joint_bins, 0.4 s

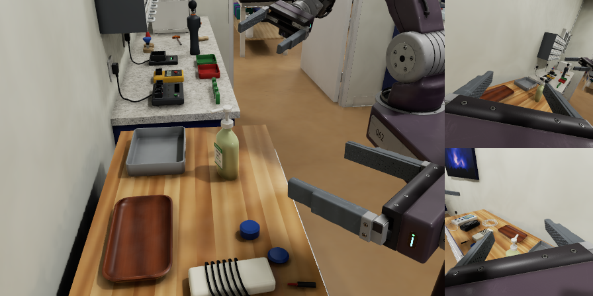R joints 72 32 108 65 96 20, 366 -372 1263, 75 64 -18, 67 -70 27, 110. L joints 50 29 135 76 90 16, 389 183 1244, 60 -80 -7, -80 -60 1, 110. Torso joints 793. Camera 560 573 1518, -9 -86 -51, -99 11 -1

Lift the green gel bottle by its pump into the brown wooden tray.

105 87 164 131 70 164 255 127 128 128 129 128 128 255 128
